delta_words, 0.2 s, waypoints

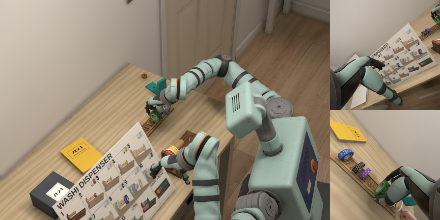R -59 1439 1441, -1 100 0, -84 -1 55, 25, tips 13 13 104, 13 66 105, 5 36 56. L 1 1217 961, 0 100 0, 95 0 -32, 81, tips 13 10 103, 18 -89 104, 3 -90 105. Base. Camera 1533, -1 70 71, 100 1 0

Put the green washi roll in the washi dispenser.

R right 40 near 27 tipnear 1 tipright 1 close 15t501512498i501488498m500500498 L right 0 B500500500
